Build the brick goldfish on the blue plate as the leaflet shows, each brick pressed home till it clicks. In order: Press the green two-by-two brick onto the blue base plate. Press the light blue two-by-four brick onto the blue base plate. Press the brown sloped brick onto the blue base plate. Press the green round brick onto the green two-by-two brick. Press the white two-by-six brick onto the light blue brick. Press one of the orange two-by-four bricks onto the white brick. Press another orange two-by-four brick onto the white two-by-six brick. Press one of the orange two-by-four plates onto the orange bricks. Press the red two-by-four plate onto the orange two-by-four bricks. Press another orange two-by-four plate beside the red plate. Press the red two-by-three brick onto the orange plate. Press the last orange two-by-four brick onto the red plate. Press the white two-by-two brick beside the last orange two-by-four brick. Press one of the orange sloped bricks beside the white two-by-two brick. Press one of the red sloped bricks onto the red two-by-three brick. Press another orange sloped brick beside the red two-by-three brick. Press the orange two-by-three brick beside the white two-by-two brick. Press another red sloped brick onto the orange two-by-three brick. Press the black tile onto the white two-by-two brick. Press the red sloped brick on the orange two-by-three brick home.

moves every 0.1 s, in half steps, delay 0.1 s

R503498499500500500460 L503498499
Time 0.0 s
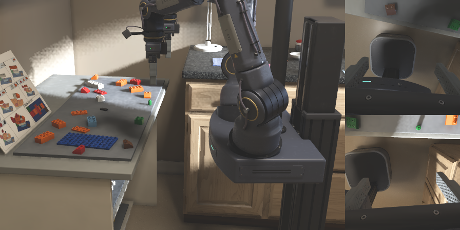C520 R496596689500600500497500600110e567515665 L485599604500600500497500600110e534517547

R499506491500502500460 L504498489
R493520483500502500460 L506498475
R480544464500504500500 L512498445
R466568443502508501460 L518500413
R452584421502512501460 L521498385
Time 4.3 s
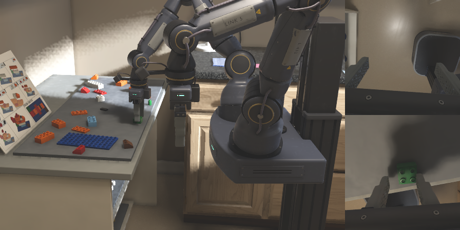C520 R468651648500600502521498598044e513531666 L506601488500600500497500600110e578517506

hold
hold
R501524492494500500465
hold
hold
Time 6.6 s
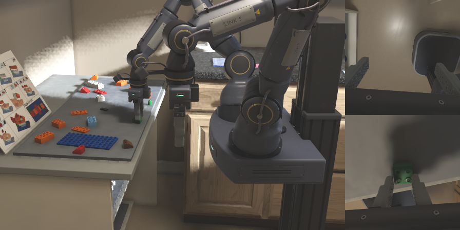C520 R468651650501600504521496598043e514531665 L506601489500600500497500600110e578518506

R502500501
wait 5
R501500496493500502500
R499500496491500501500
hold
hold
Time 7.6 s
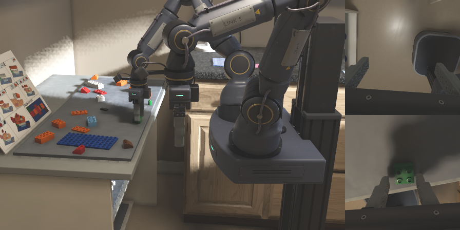C520 R468651649500600500521500598044e514531667 L506601489500600500497500600110e578518506

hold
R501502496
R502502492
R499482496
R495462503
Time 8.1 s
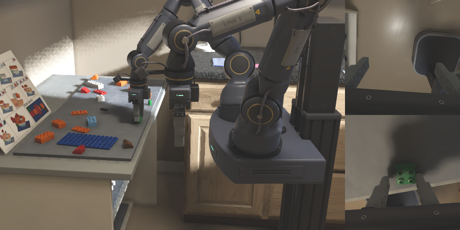C520 R468650648500600500521500598044e514531666 L505601489500600500497500600110e578518506

R494458506
R496472505
R497486501
R500494500
hold
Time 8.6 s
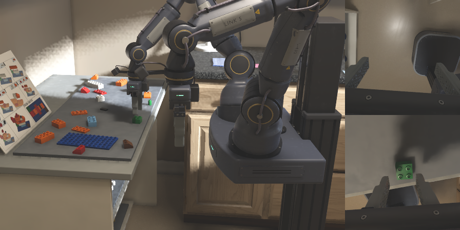C520 R467644649500600500521500598044e518529667 L505601489500600500497500600110e578518506

hold
R501506503
R500514506498502499500
R500524506
R500528506
R501530503
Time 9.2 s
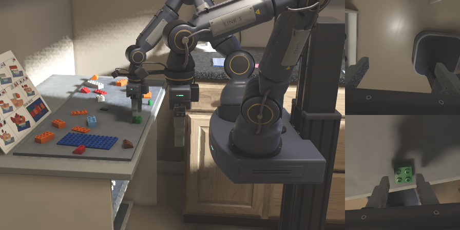C520 R466648650501600499522500598044e515531667 L505601489500600500497500600110e578518506

R501530503
R502522501
R502514501499500502460
R502506501499500502460
R502504501500500500460
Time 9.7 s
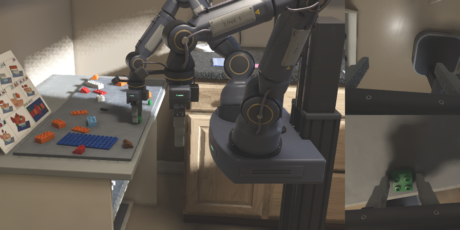C520 R466654650500600499522501598044e512533667 L506601489500600500497500600110e578518506

hold
R502500501500500500469
hold
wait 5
R488484492
R471468480
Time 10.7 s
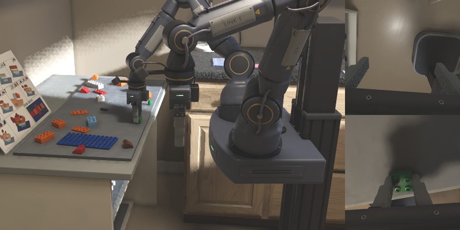C520 R466653650500600499522501598031e512533667 L506601489500600500497500600110e578518506

R442464460
R417472445502500501500
R396484432
R387494427
R382500424
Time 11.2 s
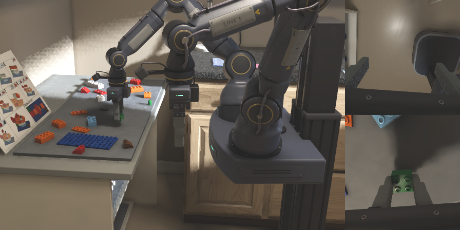C520 R443647635501600500522500598031e501540658 L505601489500600500497500600110e578518506

R382500424499498502500
R384498424
R387498427
R404500439501500503500
R428502456
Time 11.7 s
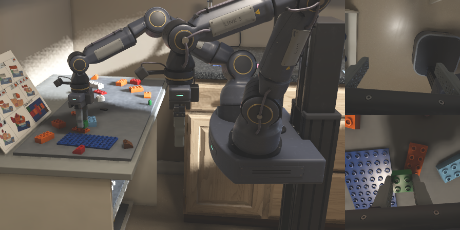C520 R414647617501600500521500598031e484562640 L505601488500600500497500600110e578518506

R459506476
R482512490
hold
R499502502
hold
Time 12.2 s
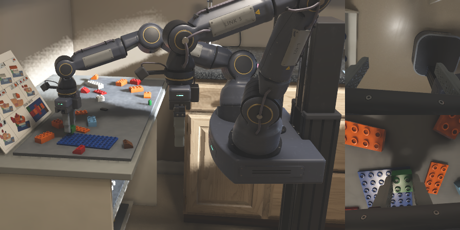C520 R409649613500600501521499598031e481569635 L506601488500600500497500600110e578518506

hold
R504502501
R506504500498500499500
R506506500
R504506499
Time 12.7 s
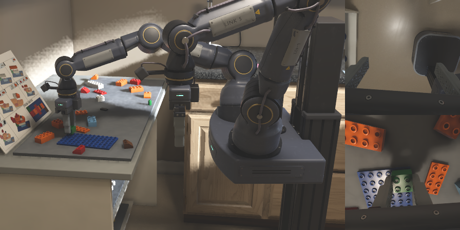C520 R409650613500600500521500598031e481569636 L506601488500600500497500600110e578518506

R502508501
R502508501
R501504503
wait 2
R504508501
R504514501
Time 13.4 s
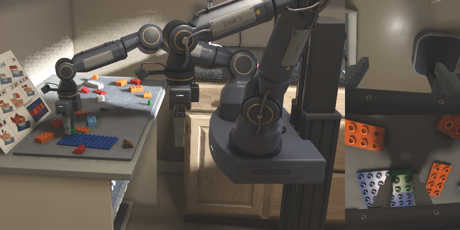C520 R409651613500600500521500598031e481570636 L506601488500600500497500600110e578518506

R504518501
R506522502
R506518502
hold
hold
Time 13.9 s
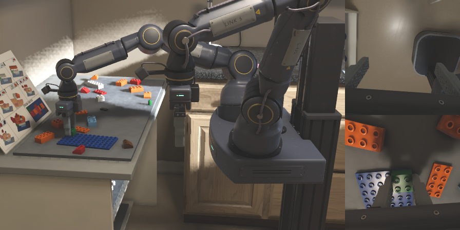C520 R409652613499600499521501598031e481570636 L506601488500600500497500600110e578517506

R504510501
R504502501501500498510
R502500501
hold
hold
hold
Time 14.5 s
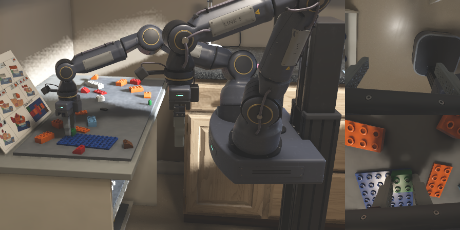C520 R409652613500600500521500598040e481571635 L505601488500600500497500600110e578518506

R503498503
hold
hold
hold
R502486501
R502470501500500500503
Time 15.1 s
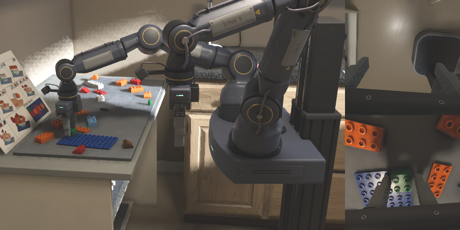C520 R409652613500600500521500598041e481570636 L506601488500600500497500600110e578518506

R501448503499502502500
R504438508499508502500e509472511
R512450523500522500500
R518472542500538500500
R526488561500558500500
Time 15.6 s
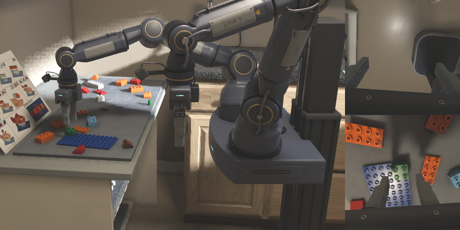C520 R411641616500600500531500595044e484562640 L506601488500600500497500600110e578518506

R532494576500574500500
R536498583500582500500
R537500588500584500500
R535502581500578500500
R530506571500568500500
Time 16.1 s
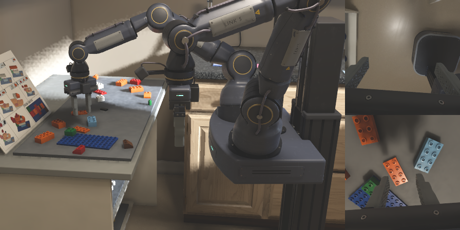C520 R418640635499600500584501555044e491551650 L506601489500600500497500600110e578518506

R521516551503550499500
R515522532503532499500
R508516513500514500500
hold
R502498501500500500500
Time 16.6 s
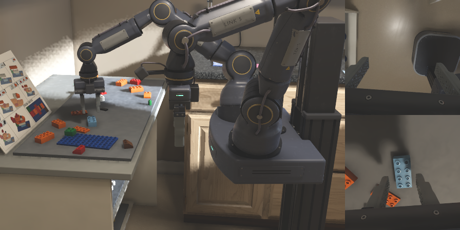C520 R422644645500600501597500525044e492549652 L505601489500600500497500600110e578518506

hold
hold
R503510499
R503522499
R504534499497500501500
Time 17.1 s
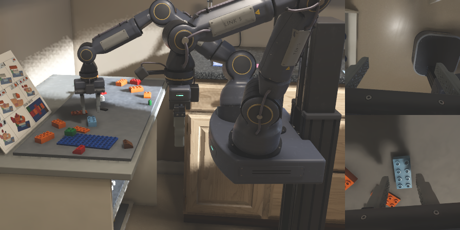C520 R422645645500600501597500525044e491550652 L506601489500600500497500600110e578518506

R503538499
R503534499
R503526499500498500460
R502514501500500500460
R502506501500500500460
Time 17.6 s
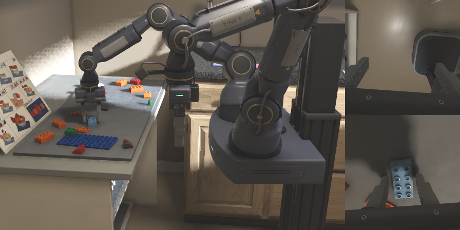C520 R423653644500600500597500525043e489554652 L505601489500600500497500600110e578518506

R501500503500500500463
hold
hold
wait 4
R502486488500490500500
R504472470500478500500
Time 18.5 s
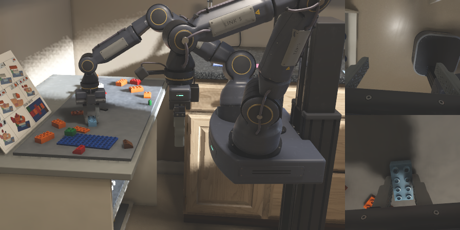C520 R423654645500600500597500526031e489554652 L506601489500600500497500600110e578518506

R507464441500458500500
R510470417500442500500e504488480
R513480395500426500500
R514492387500418500500
R513498382500414500500
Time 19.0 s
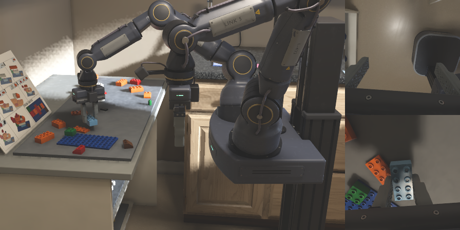C520 R425647625500600500574500568031e490551645 L506601489500600500497500600110e578518506

R511498390500420500500
R510498411499434502500
R510500432498450499500
R505506464498474499500
R503514484500488500500
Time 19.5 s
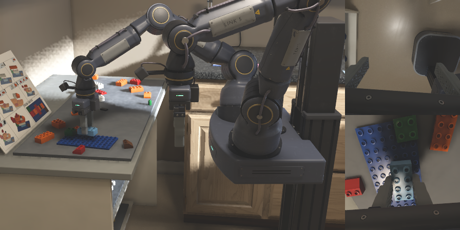C520 R427647602500600500524500597031e488554637 L506601488500600500497500600110e578518506

hold
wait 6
R501498503
hold
hold
R503504503
